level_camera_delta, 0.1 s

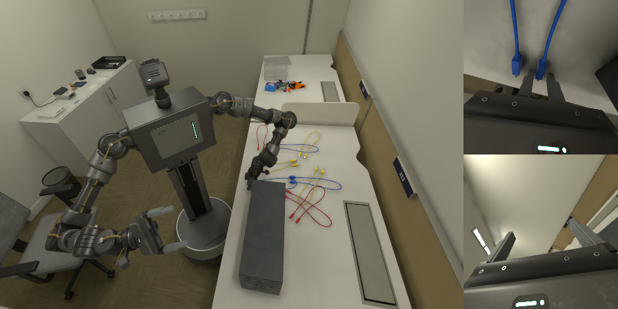R -213 582 294, 98 -18 11, 21 86 -47, 110. L 8 1113 816, -28 96 0, -2 0 -100, 26. Base. Camera 1127, -6 71 70, 100 9 0

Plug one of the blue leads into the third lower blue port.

R500500500500500500460 L500500501500499500474 B500500500
